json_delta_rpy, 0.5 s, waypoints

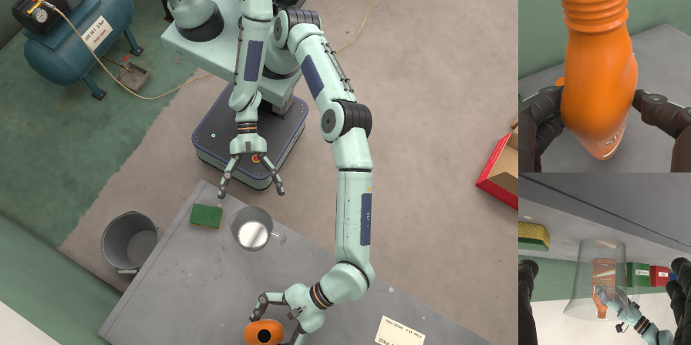R 520 330 73, 74 50 -44, -56 83 0, 152, tips 0 -92 177, 15 90 178, -15 90 178. L 843 565 131, 73 -37 -57, -46 -89 0, 60, tips 0 42 176, 15 -36 178, -15 -43 178. Camera 801 526 1139, -30 -18 -94, -50 86 0

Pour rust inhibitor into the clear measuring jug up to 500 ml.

{"right": {"position": {"x": -0.3, "y": 0.1, "z": 0.2}, "thumb": {"thumb_x": 0.0, "thumb_y": 0.1, "thumb_z": 0.0}, "index": {"index_x": 0.0, "index_y": -0.1, "index_z": 0.0}, "middle": {"middle_x": 0.0, "middle_y": -0.1, "middle_z": 0.0}}, "left": {"position": {"x": -6.9, "y": -6.5, "z": 31.5}, "rotation": {"roll": 6.3, "pitch": -6.6, "yaw": -6.2}, "grip": 0.29, "thumb": {"thumb_x": 0.0, "thumb_y": -24.1, "thumb_z": -6.6}, "index": {"index_x": 0.0, "index_y": 18.3, "index_z": -3.8}, "middle": {"middle_x": 0.0, "middle_y": 18.7, "middle_z": -2.9}}}
